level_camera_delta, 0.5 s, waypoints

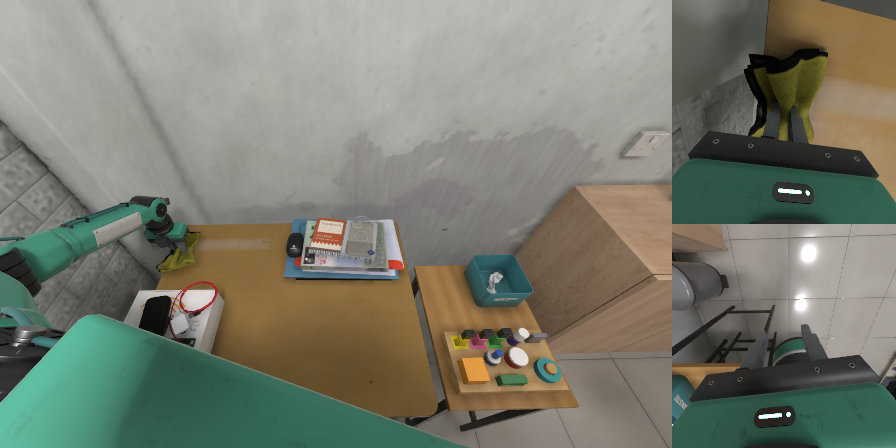R 758 661 28, -1 100 1, 18 1 -98, 50. L -529 760 555, 0 100 6, 100 0 3, 12. Base. Head 17 49. Camera 779, 0 75 66, 100 0 0

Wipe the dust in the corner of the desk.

R500500501500500500500 L584507532500500501495 E499500
